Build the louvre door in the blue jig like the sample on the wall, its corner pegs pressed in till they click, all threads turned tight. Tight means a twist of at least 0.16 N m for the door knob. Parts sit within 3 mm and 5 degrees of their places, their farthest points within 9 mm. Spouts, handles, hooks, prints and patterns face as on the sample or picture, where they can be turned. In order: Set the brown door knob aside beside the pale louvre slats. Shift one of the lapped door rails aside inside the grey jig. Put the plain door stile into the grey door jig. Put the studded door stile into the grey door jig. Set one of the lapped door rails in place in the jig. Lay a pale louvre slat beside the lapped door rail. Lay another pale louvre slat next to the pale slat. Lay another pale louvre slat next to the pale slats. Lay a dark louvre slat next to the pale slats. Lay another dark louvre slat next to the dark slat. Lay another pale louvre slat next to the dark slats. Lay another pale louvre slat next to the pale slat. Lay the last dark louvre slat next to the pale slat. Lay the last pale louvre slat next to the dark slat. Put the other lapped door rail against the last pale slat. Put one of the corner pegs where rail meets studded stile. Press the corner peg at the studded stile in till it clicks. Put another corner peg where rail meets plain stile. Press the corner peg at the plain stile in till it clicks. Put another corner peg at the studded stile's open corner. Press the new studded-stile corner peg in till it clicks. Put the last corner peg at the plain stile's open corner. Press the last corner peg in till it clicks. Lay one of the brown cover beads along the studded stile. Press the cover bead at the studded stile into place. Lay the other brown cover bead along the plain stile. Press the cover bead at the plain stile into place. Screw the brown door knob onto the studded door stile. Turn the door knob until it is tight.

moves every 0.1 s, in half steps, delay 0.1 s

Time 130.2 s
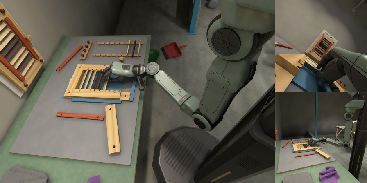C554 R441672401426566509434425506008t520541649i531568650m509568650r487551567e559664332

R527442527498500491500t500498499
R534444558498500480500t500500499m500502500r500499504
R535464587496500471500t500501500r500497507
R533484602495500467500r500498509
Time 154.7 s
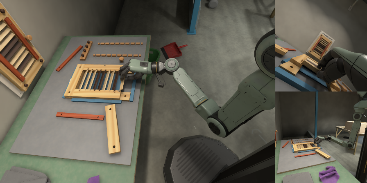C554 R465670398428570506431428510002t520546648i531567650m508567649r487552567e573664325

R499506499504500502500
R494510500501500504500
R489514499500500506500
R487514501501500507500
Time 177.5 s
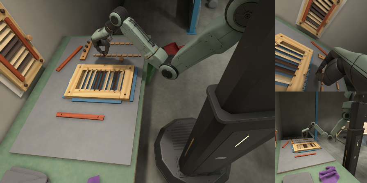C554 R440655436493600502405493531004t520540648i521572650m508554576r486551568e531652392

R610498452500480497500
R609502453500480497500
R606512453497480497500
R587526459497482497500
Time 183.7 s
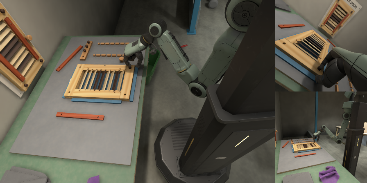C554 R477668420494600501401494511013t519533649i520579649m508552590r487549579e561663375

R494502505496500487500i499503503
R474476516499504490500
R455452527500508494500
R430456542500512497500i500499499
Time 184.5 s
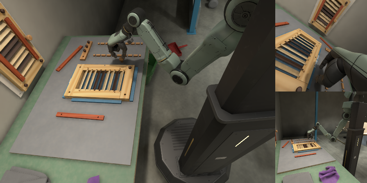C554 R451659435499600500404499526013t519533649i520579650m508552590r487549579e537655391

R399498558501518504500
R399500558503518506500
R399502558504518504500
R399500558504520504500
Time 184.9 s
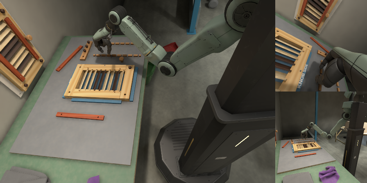C554 R429659448498600501408498539014t519533649i520579650m508552590r487549579e522645399

R401500557504520504500
R409500552503516506500
R417500548503514506500
R425504546504514504500
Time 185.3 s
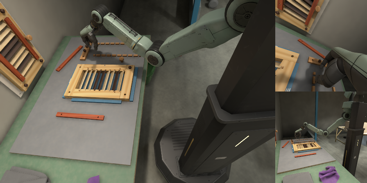C554 R409659460497600501414497550014t519533649i520579650m508552590r487549579e508631405

R436510539504512504500
R442514534504512504500
R449520530503510503500
R463530522501508504500
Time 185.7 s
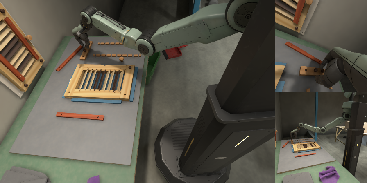C554 R396662467497600503418496557014t519533649i520579650m508552590r487549579e498618409

R479534513
R493522507
hold
hold
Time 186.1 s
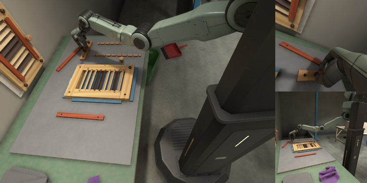C554 R393667469495600503419494559014t519533649i520579650m508552590r487549579e497615409

hold
hold
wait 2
R501502499
hold
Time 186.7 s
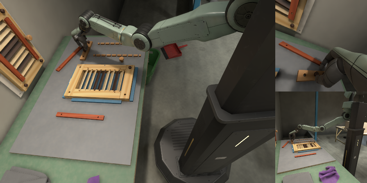C554 R393667469495600503419494559014t519533649i520579650m508552590r487549579e497615409

R500500500
hold
R500500500
R500520500
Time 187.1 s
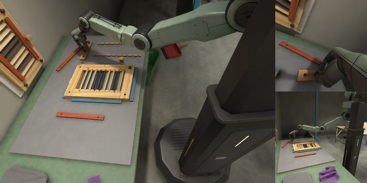C554 R393667469495600503419494559014t519533649i520579650m508552590r487549579e497615409

R500540500
R500536500
hold
hold
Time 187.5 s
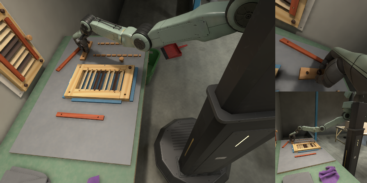C554 R393673469495600503419494559014t519533649i520579650m508552590r487549579e497615409

R503498500
hold
R500500500t500501500
Rt500504500i500497500
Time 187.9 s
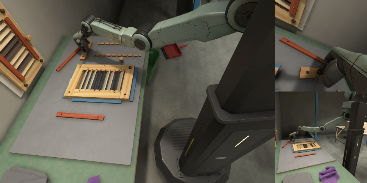C554 R393673469495600503419494559013t519533649i520579650m508552590r487549579e497615409

Rt500505500
Ri500497500
Rt500504500i500496500
Rt500504500
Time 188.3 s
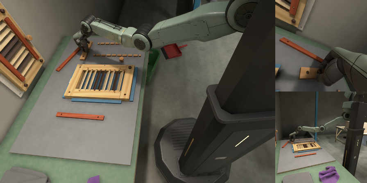C554 R393673469495600503419494559007t520538649i521575650m508552590r487549579e497615409

Rt500499500i500496500
Ri500496501
Rt500504499i500498499m500500499
Rt501509498i501495498m500500497r500500497
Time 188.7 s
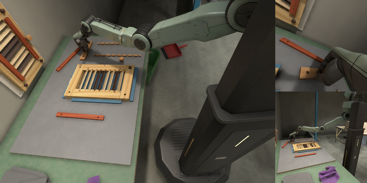C554 R393673469495600503419494559006t519537649i521572651m508552590r487549579e497615409

R500498500t501507498i501497498m500499496r500500496
R500478500t501506499m500500496
R500452500m500500496r500500497
R511440488501498499500t500504499m500500496r500500497
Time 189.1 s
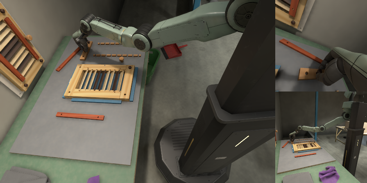C554 R393668469495600503419494559004t519540649i522573650m508552585r487549575e497616409

R523444471501496499500m500500496r500500497
R530452462499494499500t501505499i501494499m500500497r500501497
R538464452499492499500t501507498i501493498m500500497r500501497
R546482440499490499500t501508498i501492498m500500497r500501497
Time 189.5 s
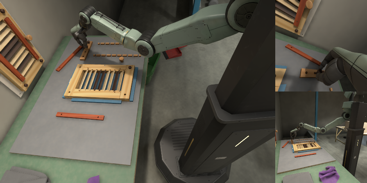C554 R399657461495600504417493556004t519540648i522573650m508552581r487550571e502625405

R552494432499490499500t501509497i501491497m500500497r500501497
R556496425499488499500t501510497i501490497m500501497
R563498417499486499500r499501498
R568500412499486499500m500501498r499501499
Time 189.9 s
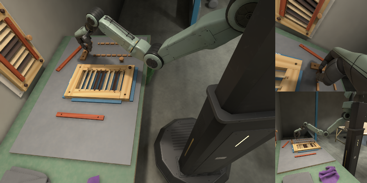C554 R411655445494600504413493548003t519540648i521572650m508553577r487551568e512638397

R574500406497484497500m500501499
R578500401497484497500
R578500401497484497500
R576500399497484497500
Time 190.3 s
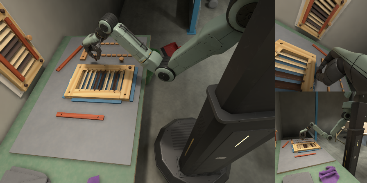C554 R428655424493600503408493538004t519540648i521572650m508554576r486551568e525650386

R576500402499484496500
R578500401499482496500
R576500399497482497500
R576500399499484499500
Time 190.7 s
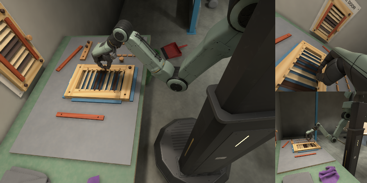C554 R444654402494600503404493526004t519540648i521572650m508554576r486551568e538658377

R578500401499484499500
R576504402497484497500
R573512405497484497500
R559526422497486497500
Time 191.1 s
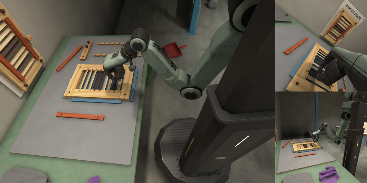C554 R461655381493600502401493515004t519540648i521572650m508554576r486551568e553663369

R538538450
R518536475499496499500
R506518492
Rt502510497
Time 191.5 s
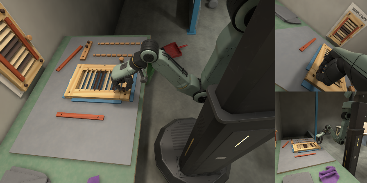C554 R466661374494600501401494511004t519540648i521572650m508554576r486551568e563664366

hold
hold
R500510500497500500500
R501520501496500498500
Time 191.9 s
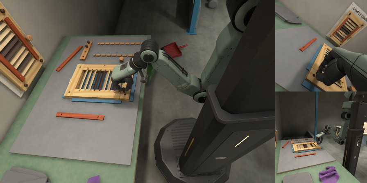C554 R466662374494600500401494511004t519541648i521572650m508554576r486551568e563664366

R501520501
R500514500
R500512500
R500510500
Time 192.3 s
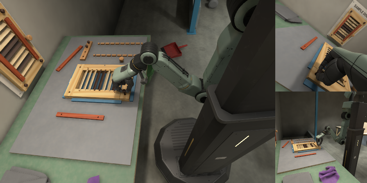C554 R466666374495600499401495511004t519541648i521572650m508554576r486551568e566664366

R500508500
R500508500
hold
hold
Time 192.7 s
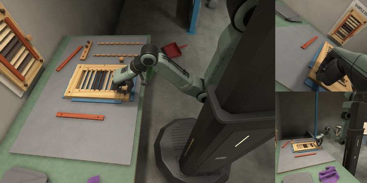C554 R466667374495600499401495511004t519541648i521572650m508554576r486551568e567664366

hold
Rt501505499i501495499
Rt500501500i500499500
Rt500499500i500501500
hold
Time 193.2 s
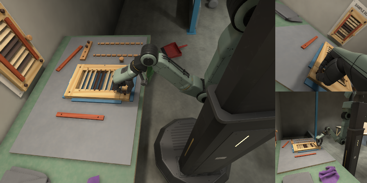C554 R466667374495600499401495511005t519540648i521573650m508554576r486551568e567664366

Rt500499500i500501500
Rt500499500
Rt500496500i499504500
hold
Rm500500502r500499503
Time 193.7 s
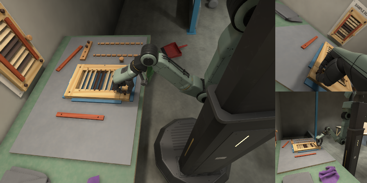C554 R466667374495600499401495511009t519537648i521576650m508554576r486551568e567664366

Rt501498500m500501505r500499506
Rt500498500i500501500m500500506r500499506
Rm499498509r500499507
R503490500m499498507r501499506
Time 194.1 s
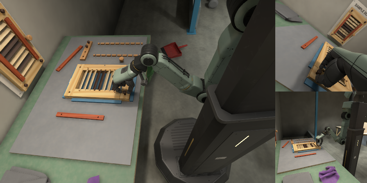C554 R466667374495600499401495511014t519534648i520579650m509554581r486550574e567664366

R504472499m499501504r501499505
R513470496500500494500m500500503
R529484496502500490500
R527494497500500492500m500500502
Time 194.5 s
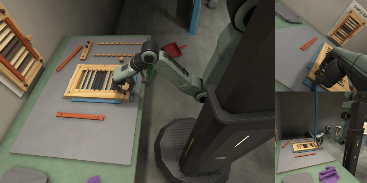C554 R469662374497600500401497511014t519533648i521579650m508553588r487549579e564664366

R514500498m500500502
R503500500m500500501
hold
hold
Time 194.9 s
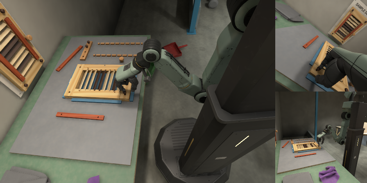C554 R472662374500600500401500511014t519533648i521579650m508552589r487549579e564664366

R501504499
R503508500
R504512499
R504516499
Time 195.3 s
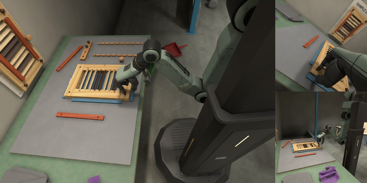C554 R472663374500600500401500511013t519533648i521579650m508552589r487549579e565664366

R504522499
R503526500
R501530501
R504538502
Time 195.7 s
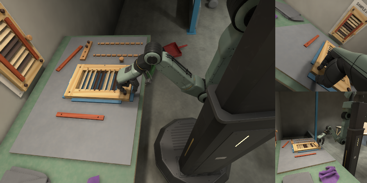C554 R472666373498600500401498511013t519533648i521578650m508552589r487549579e569664365

R506538500i499501500
R509538498i499502501
R510544499
R510548499i499502501
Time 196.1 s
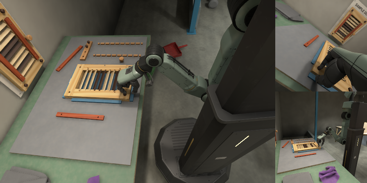C554 R472668373495600500401495511013t519533648i520578649m508552589r487549579e573664365

hold
hold
R507548499i499502502
hold
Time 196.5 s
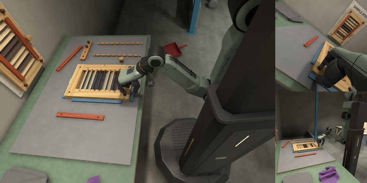C554 R472668373493600500401494511013t519533648i520579649m508552590r487549579e574664364

R507544499
R503526500i499502502
R496506501
R491486502
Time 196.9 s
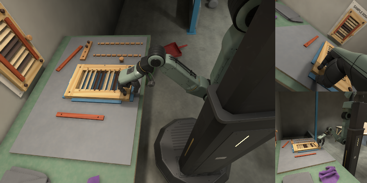C554 R473667373496600500401496511014t519533648i520579650m508552589r487549579e571665365

R494470503
R499472501i500500499
Ri500499499
hold
